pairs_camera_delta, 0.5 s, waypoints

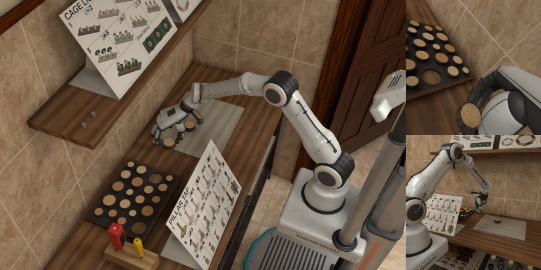R -152 28 1903, -4 68 73, -98 10 -15, 50, tips 22 30 176, 34 101 178, 9 102 177, -15 61 80, -31 60 72. Base. Camera 1523, 1 -67 -74

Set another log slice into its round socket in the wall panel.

position x=-50 y=+101 z=-81 rotation rx=-0.2 ry=-8.1 rz=-8.4 grip=-15 thumb thumb_x=+1 thumb_y=+12 thumb_z=-2 index index_x=-1 index_y=-6 index_z=-1 middle middle_x=+0 middle_y=-6 middle_z=-2 ring ring_x=+0 ring_y=+0 ring_z=+0 little little_x=+1 little_y=-1 little_z=+1 | base forward=+0 left=+0 turn_left=+0.0
